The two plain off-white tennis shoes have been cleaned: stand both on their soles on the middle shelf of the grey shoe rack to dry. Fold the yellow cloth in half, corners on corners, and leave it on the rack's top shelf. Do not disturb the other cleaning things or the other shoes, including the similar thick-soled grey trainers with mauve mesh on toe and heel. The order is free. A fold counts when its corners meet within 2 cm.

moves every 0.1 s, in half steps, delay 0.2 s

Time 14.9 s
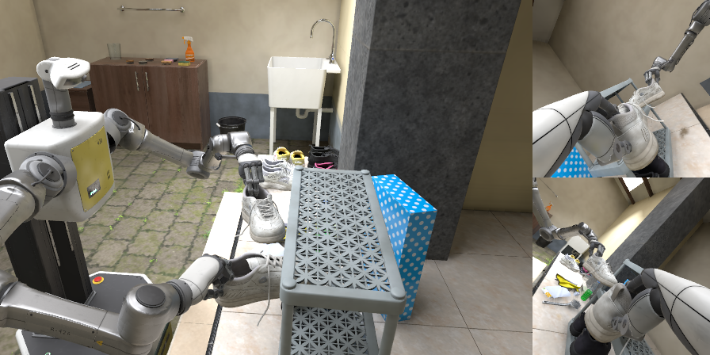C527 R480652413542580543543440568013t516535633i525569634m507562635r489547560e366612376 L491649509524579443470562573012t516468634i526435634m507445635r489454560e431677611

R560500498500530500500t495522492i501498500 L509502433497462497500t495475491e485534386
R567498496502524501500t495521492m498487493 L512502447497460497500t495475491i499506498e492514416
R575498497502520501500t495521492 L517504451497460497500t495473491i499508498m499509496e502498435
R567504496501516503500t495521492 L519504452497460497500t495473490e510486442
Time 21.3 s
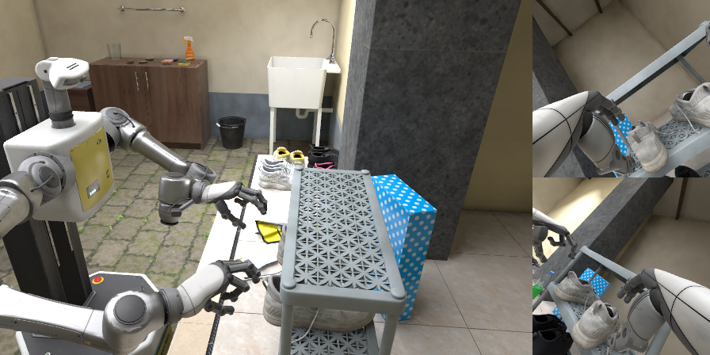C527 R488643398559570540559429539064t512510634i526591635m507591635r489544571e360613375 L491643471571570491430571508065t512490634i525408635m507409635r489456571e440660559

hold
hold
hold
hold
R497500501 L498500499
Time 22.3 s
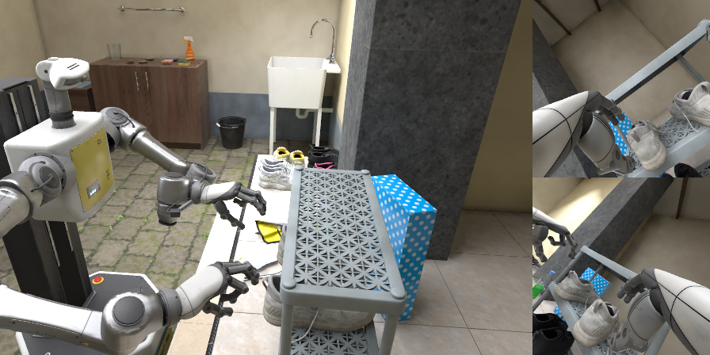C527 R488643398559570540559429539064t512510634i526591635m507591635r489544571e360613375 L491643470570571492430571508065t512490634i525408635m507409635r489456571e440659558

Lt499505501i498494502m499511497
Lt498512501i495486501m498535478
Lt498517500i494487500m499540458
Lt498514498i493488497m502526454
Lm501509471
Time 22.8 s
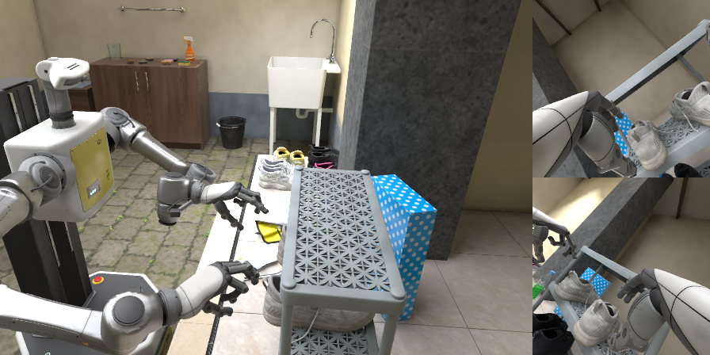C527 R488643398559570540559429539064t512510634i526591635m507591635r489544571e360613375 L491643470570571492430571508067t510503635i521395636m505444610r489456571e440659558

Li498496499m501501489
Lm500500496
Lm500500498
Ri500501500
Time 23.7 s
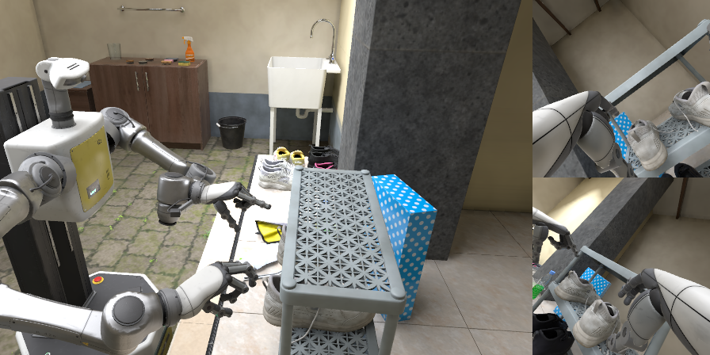C527 R488643398559570540559429539066t511503635i522601637m506569625r489544571e360613375 L491643470570571492430571508074t509510633i517388634m506453580r489456571e440659558

hold
hold
hold
R499498521501502503500t501506501i500498501m500500499 L499498515501506503500t501495501i500502501
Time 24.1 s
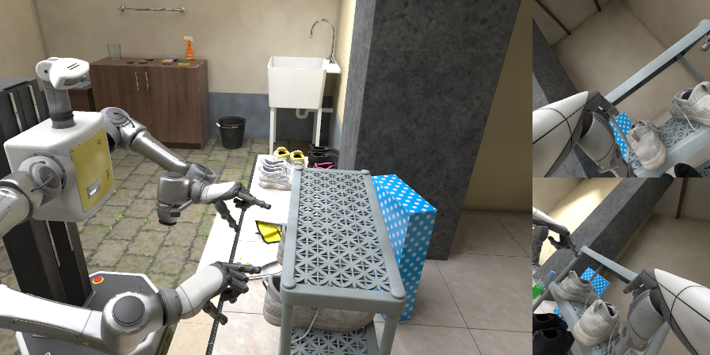C527 R488643398559570540559429539073t509490633i516612634m506547581r489544571e360613375 L491643470570571492430571508074t509510633i517388634m506453580r489456571e440659558

R499498544507504505500t501509501i500494501 L499500527504512508500t501492501i499506501
R498498576513506505500t502511501i500492501 L497502545508520513500t502490501i500509501e515504559
R499502599519508507500t502510500i500492500 L497502556511528517500t502490500i500508500
R499502610521510507500t502510500i500496499 L497502563511530517500t502490500i500504499e519496590
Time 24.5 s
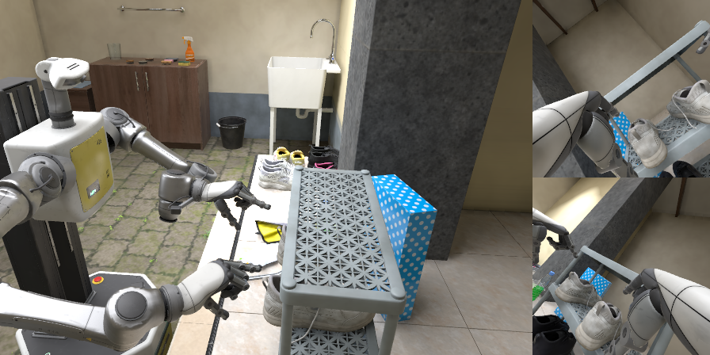C527 R488643404558570541561429535062t510498634i516605636m506547580r489544571e359614374 L491644474567574489428568514063t510503634i516395636m506453580r489456571e442660565

R499504610521512507500t502510500i500497498 L497502563511530517500t502491500i500503498e520486594
R497504609521512507500t502510500i500495499 L495506562513532517500t502491500i500504499e513486589
R498502607521510507500t502511500i500493499 L497508563512532519500t502490500i500507500e505490587
R498500607521510507500t502510500i500491500 L497512567511528517500t501497500i500509500e501492587
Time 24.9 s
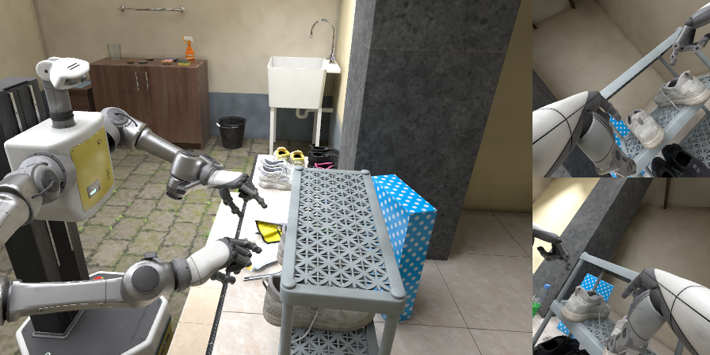C527 R488644427558567547568429519045t512511634i516598636m506547580r489544571e360633375 L490645486554582483426556537047t512491634i516403636m506453580r489456571e445659585

R500502608521510507500t502509500i500490500e551630548 L499516574510524514500t501498500i500510500
R500504608521510507500t501507500i500489500e558620559 L501528585508520513500t500498500i500504500
R499502610521510507500t501506500i500489500e564614572 L501536598505516510500t500499500i500503500
R498502612521512507500t501506500i500489500e566608583 L502544603504512508500t500499500i500502500
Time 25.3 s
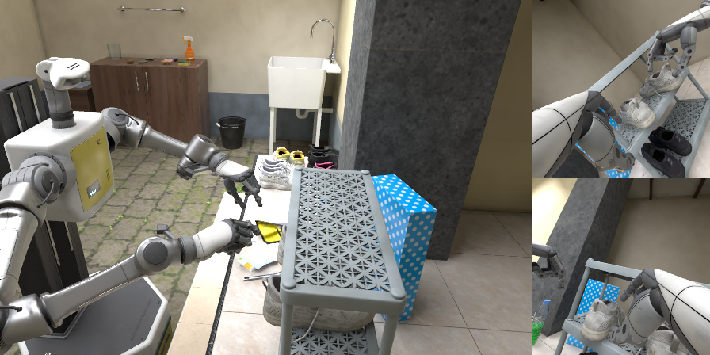C527 R489645451558562553573431502027t514523634i516586635m506547580r489544571e369660385 L489649501540589480430544556035t513485634i516414636m506453580r489456571e444658606

R499502610521512507500t500502500e568598594 L502546601506512508500t500501500i500503500
R504506608521510507500t500504499i500494499m500500499r500500499e569588605 L502546601506512508500t500493499i500510499m500500498r500500499
R510508610521510507500t500499500i500499500m500500501r501500500 L502548601506512508500t500499500i500500499m501500500r501500500
R510508610521510507500t500502500i499497500m500500501 L503548599504512508500i500497500m500500501
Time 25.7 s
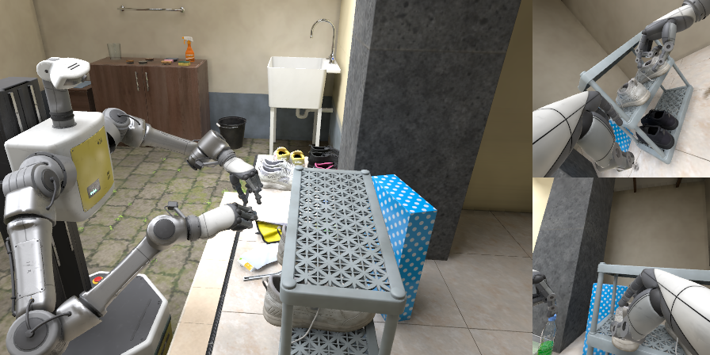C527 R489646474559557557576437485016t515528634i517574635m506547580r489544571e384682405 L490659523533592480433537564033t513484634i516417636m506453580r489456571e434660629

R507510606520510509500t500504499i500495499m501500500r500500499 L503546599504512508500r500500501
R501514598524512511500t501515496i502485496m500500497r500500497 L502546601506512506500
R497516592528514510500t500500501i500500501m499500500r500500501e514554634 L503546599506512506500
R498518590530516511500t499501500i500499500m499500500r500500501e502546637 L504546597506512508500
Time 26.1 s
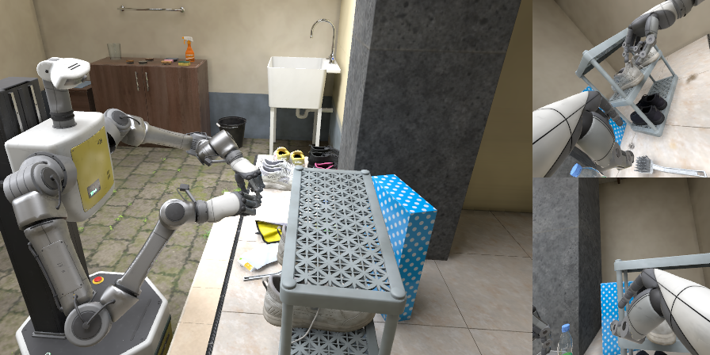C527 R491648498560551561578446469009t516532633i517569634m507547580r489544570e394697433 L490670545526595481438532571032t513482634i516416635m507453580r489456571e422657649

R502518590531516513500t499493502i499507502m500500502r500500502e504530620 L503548599506512508500
R504522589531516513500e514510586 L501548598506512508500
R507522587532516511500e524496557 L504546597506512508500
R510522586532516511500e531486545 L504546597506512508500
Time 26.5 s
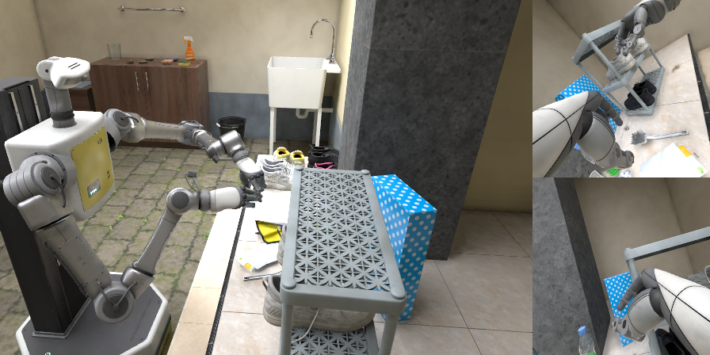C527 R492652518563542565578463449008t516533634i517568635m507547580r490544571e396703457 L491681566519597483443525578032t513483634i516416635m507453580r489456572e410648663

R510524586529516513500e536480542 L502546596504512506500
R508524586529516513500e540476544 L502546596506512506500
R510524586530514511500e544472543 L502548594506512508500
R515526582526512509500e538472548 L503556588506512508500
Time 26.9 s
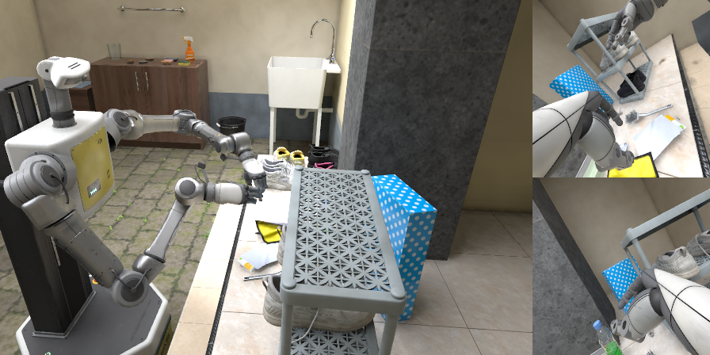C527 R494657537568533565572483433011t515531634i517570636m507547581r490544572e403700468 L492692588513598484449520584032t513483634i516416635m507453580r489456572e403640670

R519530577518508509500e521482561 L502564577506512506500
R524534575511504506500e513484558 L500570559
R526536569e530472534 L500574542
R522528550e533470516 L500576530
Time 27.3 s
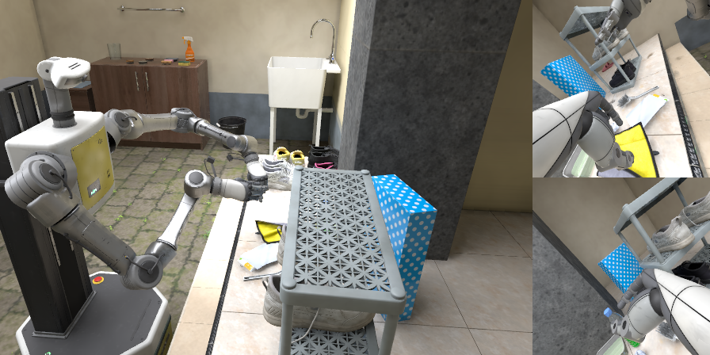C527 R498663556572526565567499426011t515531634i517570636m507547581r490544572e408695479 L493705607507599487456515588032t513483634i516416635m507453580r489456572e402643670

R517518529e525476507 L499576521
R506508513e515486501 L499556515
L497538509
R499496497 L499516504
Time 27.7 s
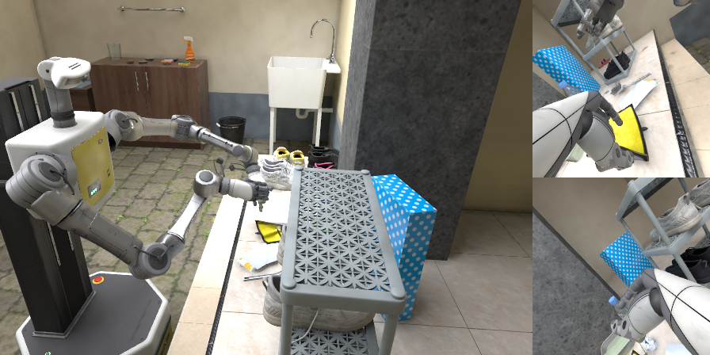C527 R503669566572526565567500426011t515531634i517570636m507547581r490544572e413690482 L493722613506599487456514589032t513483634i516416635m507453580r489456572e401651668

hold
hold
hold
hold
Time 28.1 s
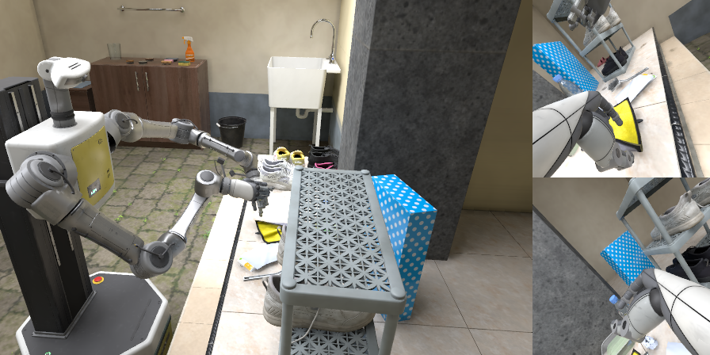C527 R503669566572526565567500426011t515531634i517570636m507547581r490544572e414690482 L493725614507599487456514589032t513483634i516416635m507453580r489456572e401652667

hold
R498498495 L499496496
hold
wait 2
L499518497502500501500t501496500i500503500
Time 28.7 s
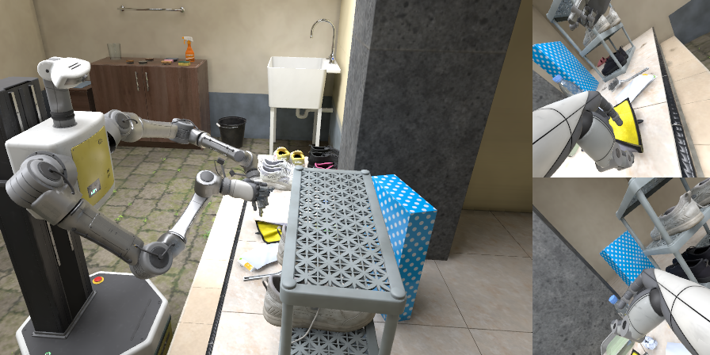C527 R503669565572526565567500426011t515531634i517570636m507547581r490544572e414690481 L493725614507599488456514589032t513483634i516416635m507453580r489456572e401652667

R499498497 L499538497t501494500i500505500
L499552497504500501500i500505500
L498556495504500501500t501496500i500505500
L497546497504500501500t501496500i500505500
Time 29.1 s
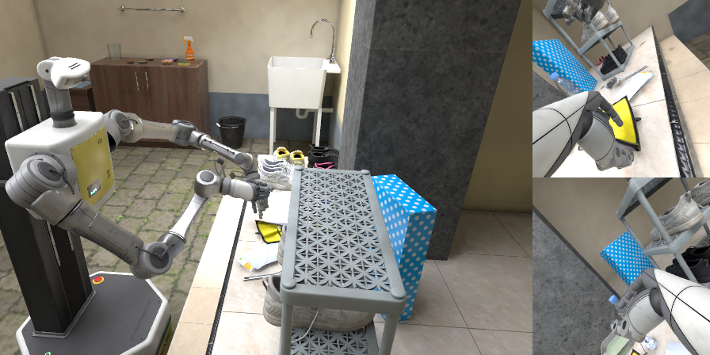C527 R503669565572526565567500426011t515531634i517570636m507547581r490544572e414690481 L493731613506599488456513589026t514478634i517419636m507453580r489456572e402656665

L498530499i500505500
L499512497t501496500i500505500
Lt501497500i500505500
Lt501496500i500505500
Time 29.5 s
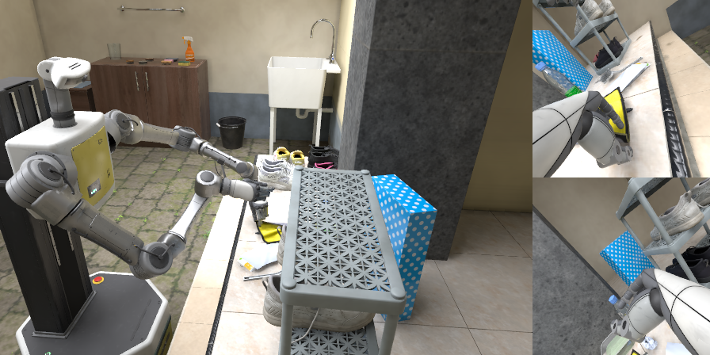C527 R503669565572526565567500426011t515531634i517570636m507547581r490544572e414690481 L493739613505599490456511589019t515474634i517425636m507453580r489456572e403660662

Li500505500
Lt501495500i500506500
Li500506500
Lt501495500i500506500
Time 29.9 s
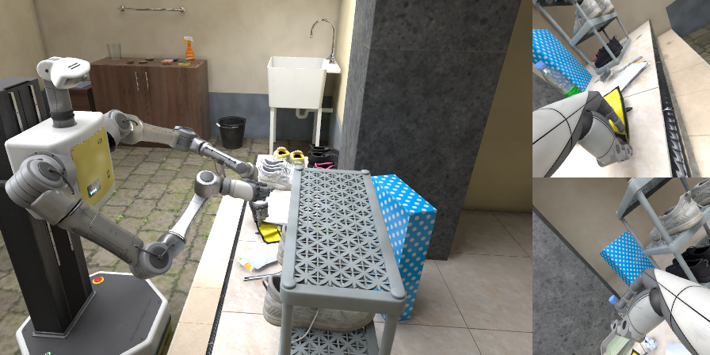C527 R503669565572526565567500426011t515531634i517570636m507547581r490544572e414690481 L493739613505599491456510589013t515472634i517431636m507453580r489456572e403660662

Lt501495500i501506500
Lt501495500i501506500
Lt501495500i501506500
Lt501495500i501506499
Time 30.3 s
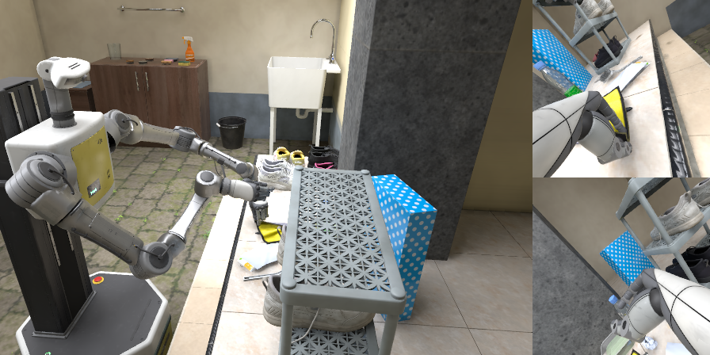C527 R503669565572526565567500426011t515531634i517570636m507547581r490544572e414690481 L493740613505599491456510589005t516467634i518439636m507453580r489456572e403660662

Lt501495500i501507498
Lt501495500
Lt501494500
L501494498498498499500t501493499
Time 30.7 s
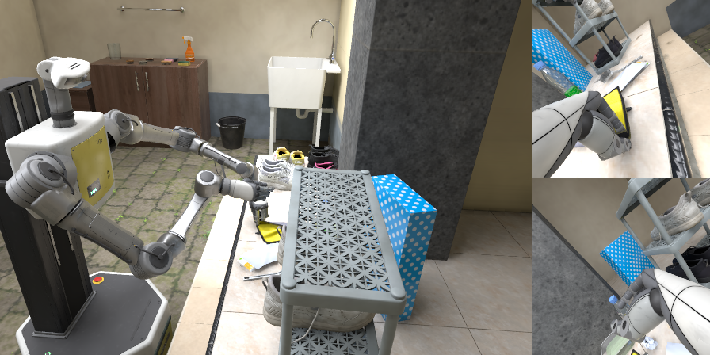C527 R503669565572526565567500426011t515531634i517570636m507547581r490544572e414690481 L493740613505599491456511589000t516463635i518445635m507453580r489456572e403660662

L505484498496496499500t501492499
L511466498494492498500t501490497i500506498m500500499r500500499
L518448496493490495500t503478492i503519492m500500497r500500497
L525438494492486493500t504467484i506531484m500500496
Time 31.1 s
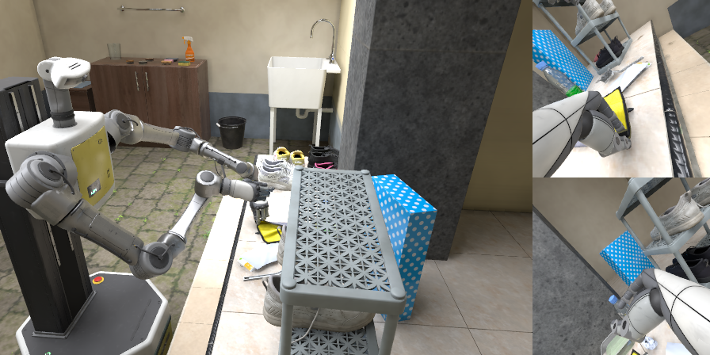C527 R503669565572526565567500426011t515531634i517570636m507547581r490544572e414690481 L494738613506599489454512588000t517461635i518444636m507453580r489456572e403659663

L532436494490484492500t505463482i507534481r500500497
L539430491486480491500t505464483m500500497r500500497e504480506
L546428489485476488500t505464483m500500497r500500497
L550428486484474486500t505464483m500500497r500500497
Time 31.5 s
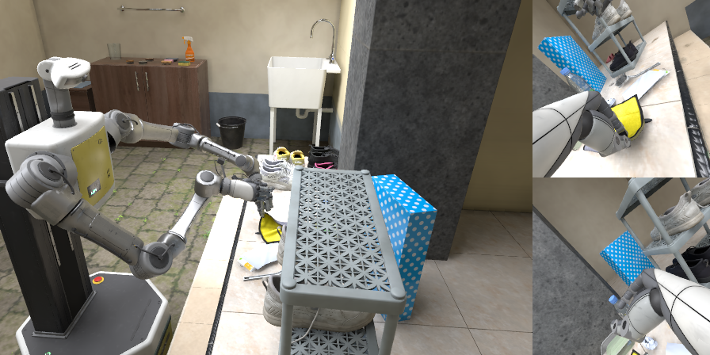C527 R503669565572526565567500426011t515531634i517570636m507547581r490544572e414690481 L501725612512598483445521581000t517460635i518445635m507453576r489456568e403655665

L548430483484474486500t505464483m500500497r500499497
L545432482486472486500t505464483m500500497r500499497
L543434479488470485500t505464483m500500497r500499497
L541436474489470483500t505464483m500500497
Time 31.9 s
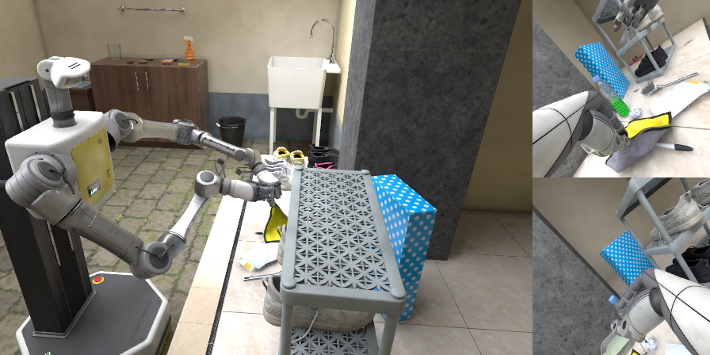C527 R503669565572526565567500426011t515531634i517570636m507547581r490544572e414690481 L512709608525594475433535566000t517460635i518445635m507453572r489456564e403651666

L538434471488472481500t505464483m500499497r500499498
L535434472488472481500t505464483
L534434476490470481500t505464483r500499499
L533434478492468480500t505464483
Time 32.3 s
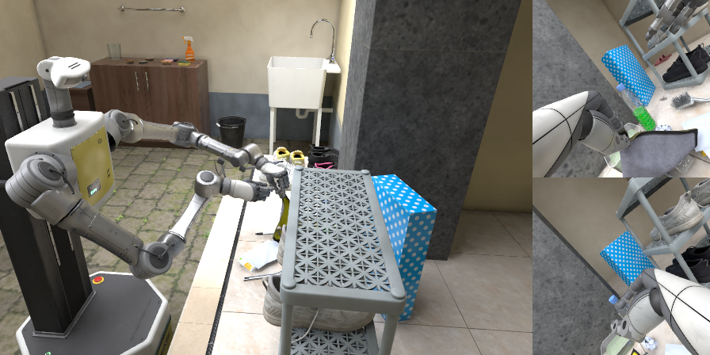C527 R503669565572526565567500426011t515531634i517570636m507547581r490544572e414690481 L522695603540588474426548547000t517460635i518445635m507452568r489454561e403662662

L531432479493470478500t505464483
L526430480493470478500t505464483
L522428480495470479500t505464483
L514430484497474480500t505464483
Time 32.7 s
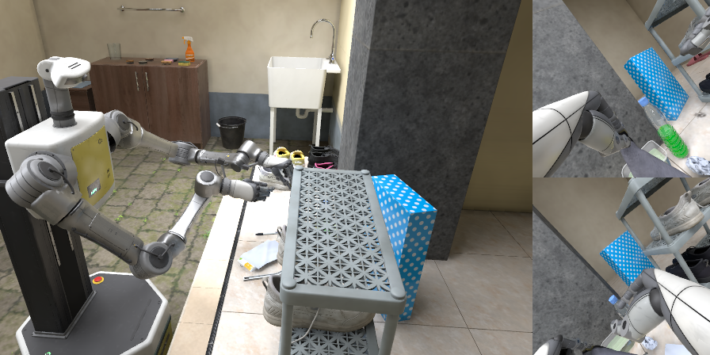C527 R503669565572526565567500426011t515531634i517570636m507547581r490544572e414690481 L530680599557579479426561528000t517459635i518445635m507452568r489454560e404680646

L507430486498476482500t505464483
L498432489499480485500t505464483
R498498499 L493436491498484487500t505464483
L489438494500484489500t505464483
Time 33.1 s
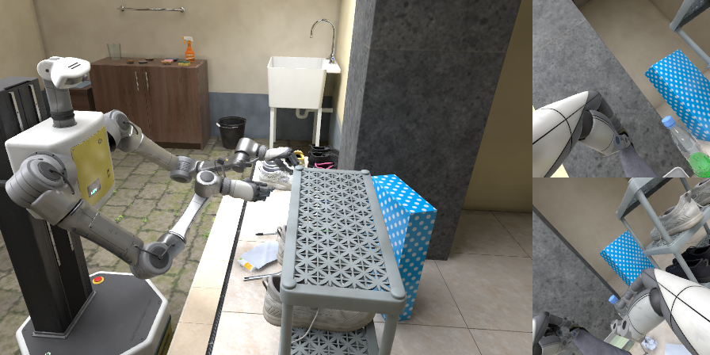C527 R503669565572526565567500426011t515531634i517570636m507547581r490544572e414690481 L533664596570570488431571512000t517459635i518445635m507452568r489454560e408689632

L488438492499484491500t505464483
L488436487500488494500t505464483
L488438485501490498500t505464483
L489440483500490500500t505464483
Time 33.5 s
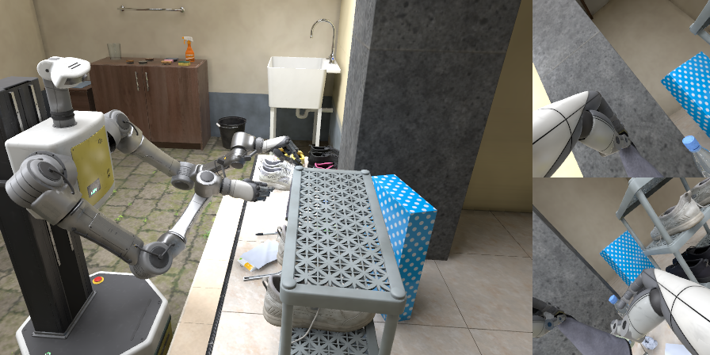C527 R503669565572526565567500426011t515531634i517570636m507547581r490544572e414690481 L531651595576565495435576504000t517459635i518445635m507452568r489454560e412689625

L487442483500488500500t505464483
L487444483501490498500t505464483
L489448483501492498500t505464483
L492458487502492501500t505464483
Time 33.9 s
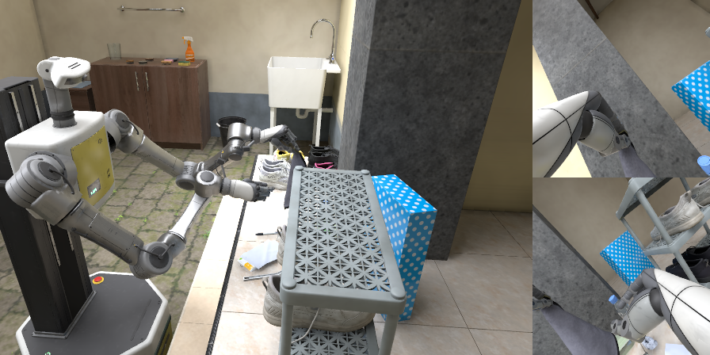C527 R503669565572526565567500426011t515531634i517570636m507547581r490544572e414690481 L529639592577564501436577498000t517459635i518445635m507452568r489454560e419686620

L493466489502494501500t505464483
L494476494500496500500t505464483
L495486496t505464483
L497492497t505464483
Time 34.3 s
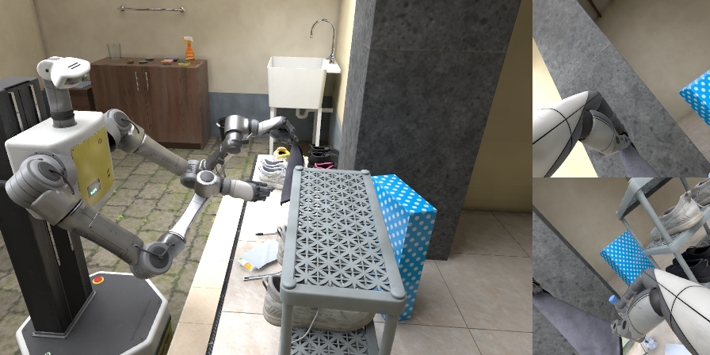C527 R503669565572526565567500426011t515531634i517570636m507547581r490544572e414690481 L528631590576564505436577496000t517459635i518445635m507452568r489454560e424683617

Lt505464483
Lt505464483
Lt505464483
Lt505464483
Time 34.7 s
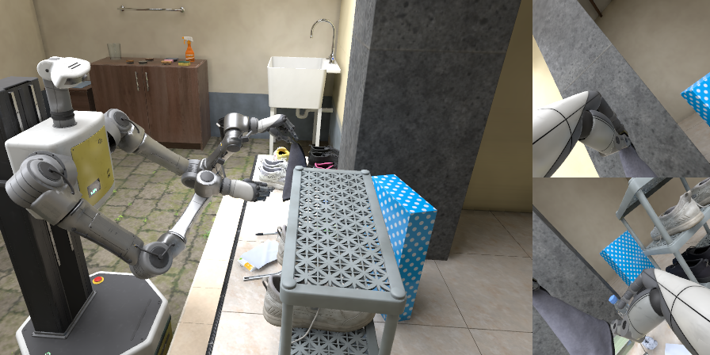C527 R503669565572526565567500426011t515531634i517570636m507547581r490544572e414690481 L527630589576564505436577495000t517459635i518445635m507452568r489454560e424682617

Lt505464483
Lt505464483
Lt505464483
Lt505464483
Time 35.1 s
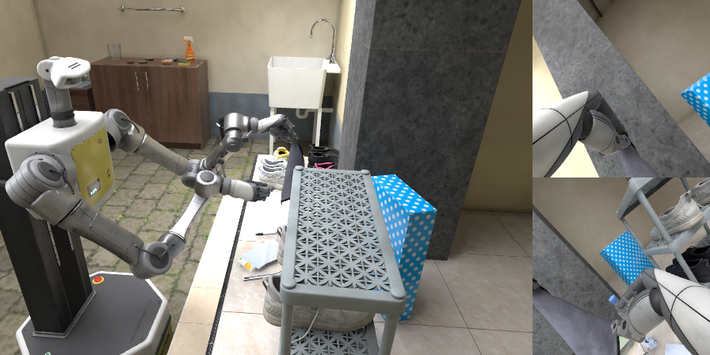C527 R503669565572526565567500426011t515531634i517570636m507547581r490544572e414690481 L527630589576564505436577495000t517459635i518445635m507452568r489454560e424682617

Lt505464483
Lt505464483
Lt505464483
Lt505464483
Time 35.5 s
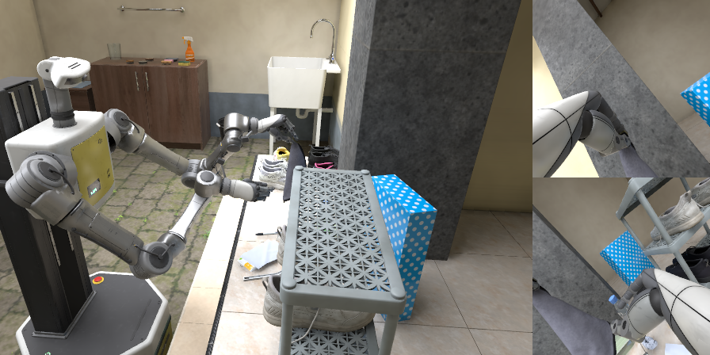C527 R503669565572526565567500426011t515531634i517570636m507547581r490544572e414690481 L527630589576564505436577495000t517459635i518445635m507452568r489454560e424682617

Lt505464483
Lt505464483
Lt505464483
Lt505464483
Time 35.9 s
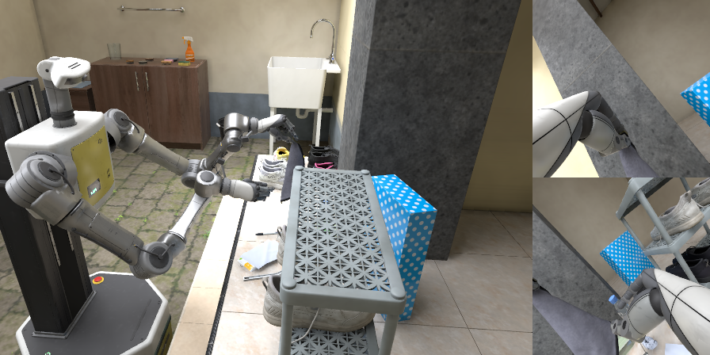C527 R503669565572526565567500426011t515531634i517570636m507547581r490544572e414690481 L527630589576564505436577495000t517459635i518445635m507452568r489454560e424682617

Lt505464483
Lt505464483
Lt505464483
Lt505464483
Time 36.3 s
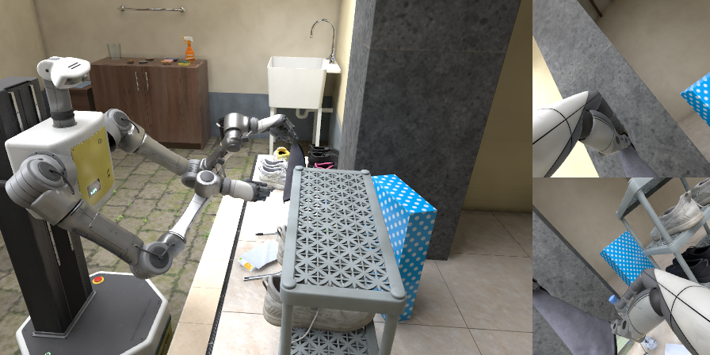C527 R503669565572526565567500426011t515531634i517570636m507547581r490544572e414690481 L527630589576564505436577495000t517459635i518445635m507452568r489454560e424682617

Lt505464483
Lt505464483
Lt505464483
Lt505464483
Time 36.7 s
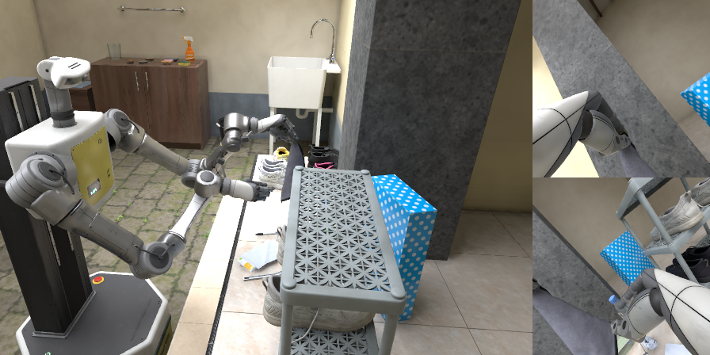C527 R503669565572526565567500426011t515531634i517570636m507547581r490544572e414690481 L527630589576564505436577495000t517459635i518445635m507452568r489454560e424682617

Lt505464483
Lt505464483
Lt505464483
Lt505464483
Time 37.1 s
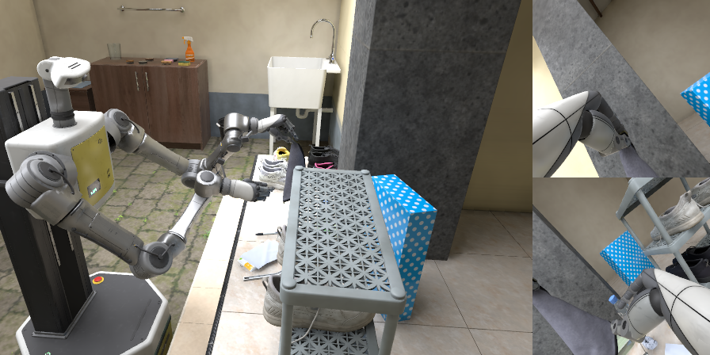C527 R503669565572526565567500426011t515531634i517570636m507547581r490544572e414690481 L527630589576564505436577495000t517459635i518445635m507452568r489454560e424682617

Lt505464483
Lt505464483
Lt505464483
Lt505464483
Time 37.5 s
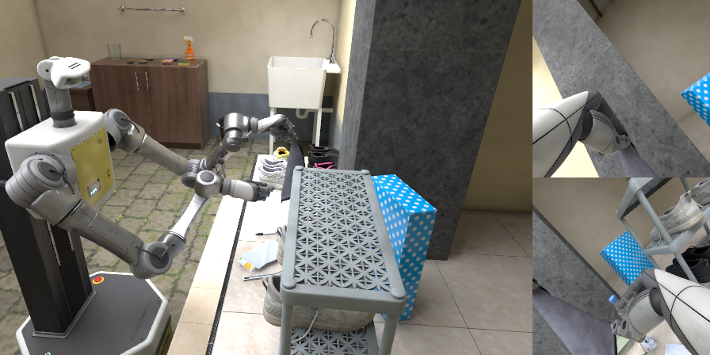C527 R503669565572526565567500426011t515531634i517570636m507547581r490544572e414690481 L527630589576564505436577495000t517459635i518445635m507452568r489454560e424682617

Lt505464483
Lt505464483
Lt505464483
Lt505464483
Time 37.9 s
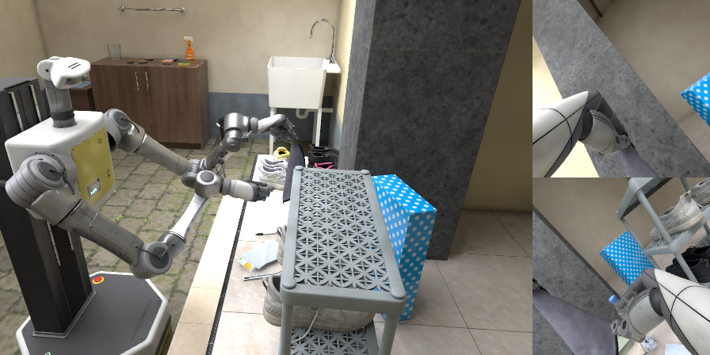C527 R503669565572526565567500426011t515531634i517570636m507547581r490544572e414690481 L527630589576564505436577495000t517459635i518445635m507452568r489454560e424682617

Lt505464483
Lt505464483
Lt505464483
Lt505464483
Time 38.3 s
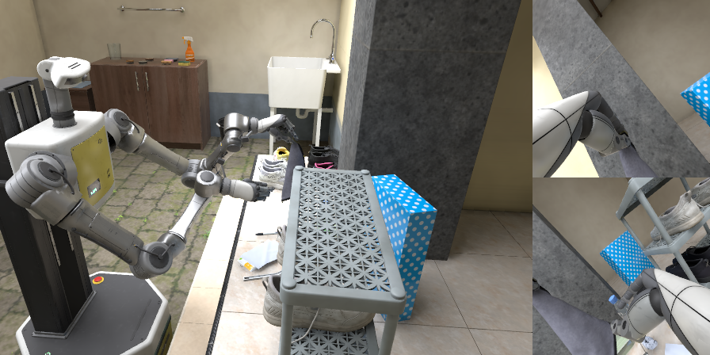C527 R503669565572526565567500426011t515531634i517570636m507547581r490544572e414690481 L527630589576564505436577495000t517459635i518445635m507452568r489454560e424682617

Lt505464483
Lt505464483
Lt505464483
Lt505464483
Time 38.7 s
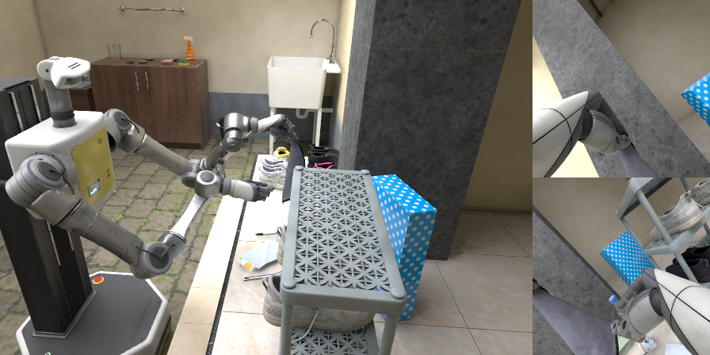C527 R503669565572526565567500426011t515531634i517570636m507547581r490544572e414690481 L527630589576564505436577495000t517459635i518445635m507452568r489454560e424682617

Lt505464483
Lt505464483
Lt505464483
Lt505464483
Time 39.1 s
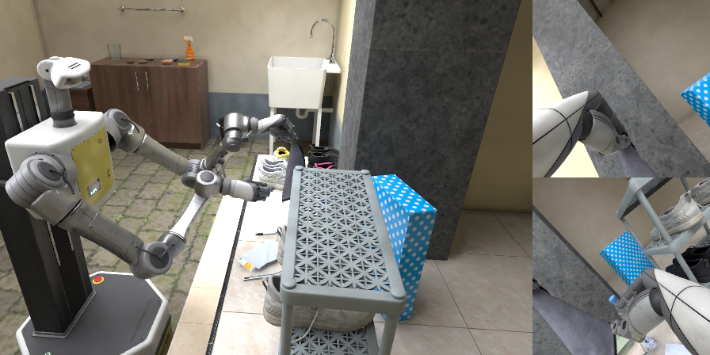C527 R503669565572526565567500426011t515531634i517570636m507547581r490544572e414690481 L527630589576564505436577495000t517459635i518445635m507452568r489454560e424682617

Lt505464483
Lt505464483
Lt505464483
Lt505464483
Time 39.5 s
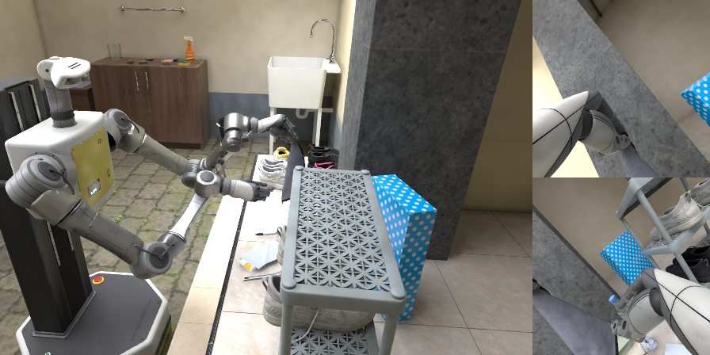C527 R503669565572526565567500426011t515531634i517570636m507547581r490544572e414690481 L527630589576564505436577495000t517459635i518445635m507452568r489454560e424682617

Lt505464483
Lt505464483
Lt505464483
Lt505464483
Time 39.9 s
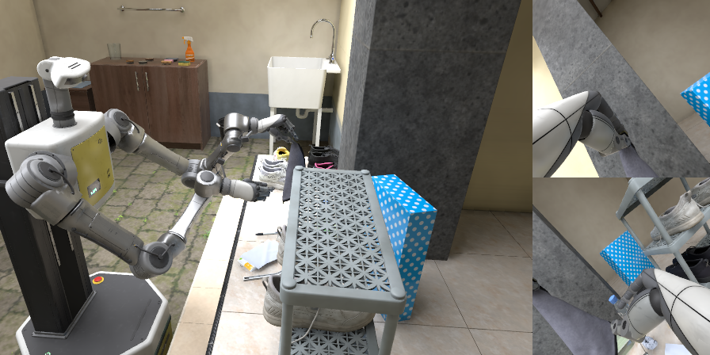C527 R503669565572526565567500426011t515531634i517570636m507547581r490544572e414690481 L527630589576564505436577495000t517459635i518445635m507452568r489454560e424682617

Lt505464483
Lt505464483
Lt505464483
Lt505464483
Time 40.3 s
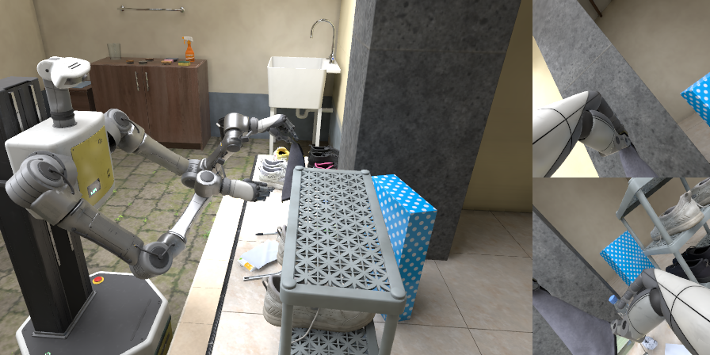C527 R503669565572526565567500426011t515531634i517570636m507547581r490544572e414690481 L527630589576564505436577495000t517459635i518445635m507452568r489454560e424682617

Lt505464483
Lt505464483
Lt505464483
Lt505464483
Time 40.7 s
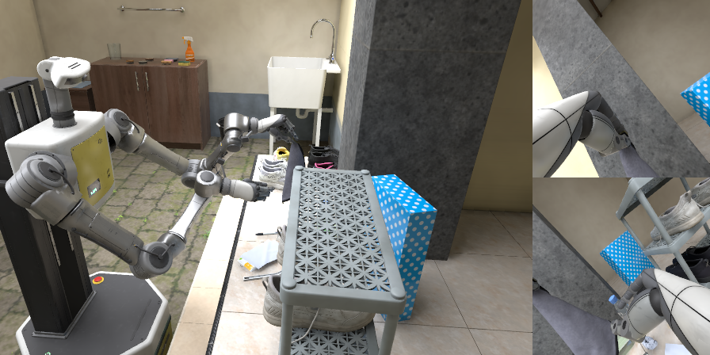C527 R503669565572526565567500426011t515531634i517570636m507547581r490544572e414690481 L527630589576564505436577495000t517459635i518445635m507452568r489454560e424682617

Lt505464483
Lt505464483
Lt505464483
Lt505464483
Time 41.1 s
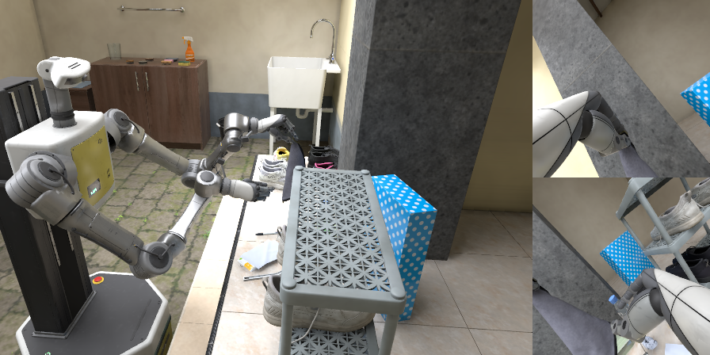C527 R503669565572526565567500426011t515531634i517570636m507547581r490544572e414690481 L527630589576564505436577495000t517459635i518445635m507452568r489454560e424682617

Lt505464483
Lt505464483
Lt505464483
Lt505464483
